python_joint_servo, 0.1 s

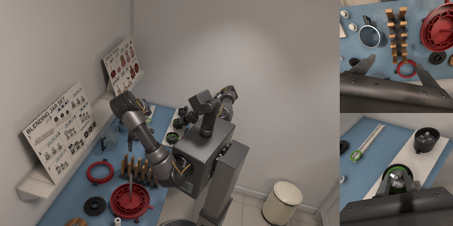R joints 79 79 -116 127 -24 -61 -48, 457 -492 63, 65 -29 -70, -43 -90 -3, 33. L joints 138 6 -126 122 -41 27 -158, 411 80 271, 0 0 -100, 0 100 0, 110. Torso joints 783. Base. Camera -281 976 1364, 39 -70 -60, -83 -55 10
right.servo_j([1.380, 1.379, -2.027, 2.209, -0.414, -1.057, -0.833])
right.gripper.move(0.033)
left.servo_j([2.417, 0.104, -2.205, 2.128, -0.710, 0.476, -2.754])
left.gripper.move(0.110)
torso.move(0.783)
base.move(0.000, 0.000, 0.000)

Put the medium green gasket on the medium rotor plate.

right.servo_j([1.350, 1.375, -2.036, 2.198, -0.339, -1.060, -0.886])
right.gripper.move(0.038)
